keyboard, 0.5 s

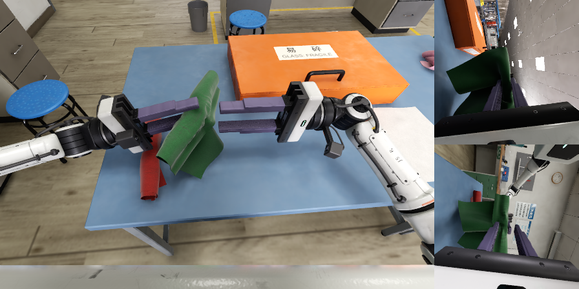R 16 296 272, -100 -3 -8, 3 -100 1, 44. L -46 299 296, 97 -17 17, -17 -99 -1, 24. Base. Head 0 55. Camera 459, 0 82 57, 100 0 0

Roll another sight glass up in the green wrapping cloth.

R> d26 r8 l6 L> x8
